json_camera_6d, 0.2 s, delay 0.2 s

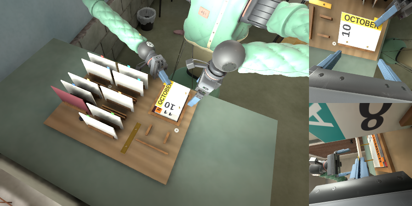R 59 -88 776, 47 80 -38, -12 49 86, 3. L 161 -45 682, -24 43 87, 41 -77 49, 110. Base. Camera 1530, 2 -53 -85
{"right": {"position": [0.059, -0.088, 0.776], "rotation": [-0.876, 0.356, -0.324, -0.122, 0.488, 0.864], "gripper": 0.003}, "left": {"position": [0.161, -0.045, 0.682], "rotation": [-0.882, -0.472, -0.013, 0.405, -0.770, 0.492], "gripper": 0.110}, "base": [0.000, 0.000, 0.000]}

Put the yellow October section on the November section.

{"right": {"position": [0.058, -0.083, 0.783], "rotation": [-0.875, 0.338, -0.345, -0.158, 0.476, 0.865], "gripper": 0.000}, "left": {"position": [0.161, -0.045, 0.682], "rotation": [-0.882, -0.471, -0.012, 0.405, -0.771, 0.492], "gripper": 0.110}, "base": [0.000, 0.000, 0.000]}
